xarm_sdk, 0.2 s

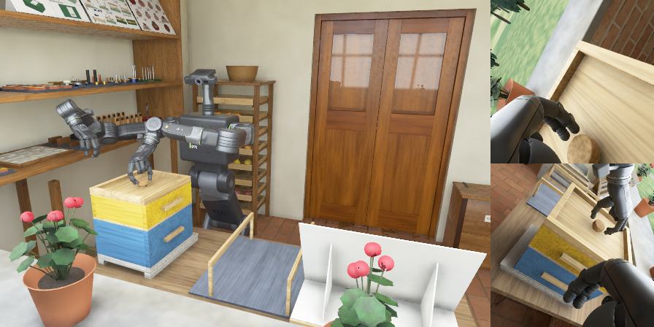R 482 -331 386, 0 0 -100, 9 100 0, 36, tips 15 21 124, 23 72 126, 7 72 125, -10 41 66, -21 39 59. L 543 5 333, 8 25 -96, -97 26 -1, 50, tips 15 -14 124, 24 -79 125, 6 -79 125, -10 -40 66, -21 -39 59. Base. Camera 1601 919 785, -88 -39 -27, -41 91 1
right.set_servo_cartesian([481.7, -331.4, 385.5, -179.8, -0.1, 174.9])
right.set_gripper_position(315)
right.move_thumb(15.2, 21.3, 124.5)
right.move_index(23.2, 71.5, 125.7)
right.move_middle(6.6, 72.3, 125.1)
right.move_ring(-10.0, 40.6, 66.0)
right.move_little(-21.1, 39.1, 59.2)
left.set_servo_cartesian([542.7, 4.8, 332.9, -179.3, 15.4, -104.8])
left.set_gripper_position(442)
left.move_thumb(14.9, -14.3, 124.1)
left.move_index(23.8, -79.3, 125.2)
left.move_middle(6.2, -79.2, 125.1)
left.move_ring(-10.1, -40.4, 66.1)
left.move_little(-21.3, -39.4, 58.5)
base.move(0.0, 0.0, 0.0)

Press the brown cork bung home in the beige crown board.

right.set_servo_cartesian([481.5, -331.5, 385.6, -179.8, -0.1, 174.9])
right.set_gripper_position(316)
right.move_thumb(15.2, 20.9, 124.5)
right.move_index(23.2, 72.2, 125.6)
right.move_middle(6.6, 72.4, 125.1)
right.move_ring(-10.2, 40.8, 65.2)
right.move_little(-20.8, 39.1, 59.3)
left.set_servo_cartesian([542.6, 4.2, 346.8, -179.4, 15.4, -104.8])
left.set_gripper_position(445)
left.move_thumb(15.1, -13.8, 124.1)
left.move_index(23.7, -78.7, 125.2)
left.move_middle(6.1, -78.9, 125.1)
left.move_little(-20.8, -39.4, 58.9)
base.move(-0.1, 0.0, 0.0)
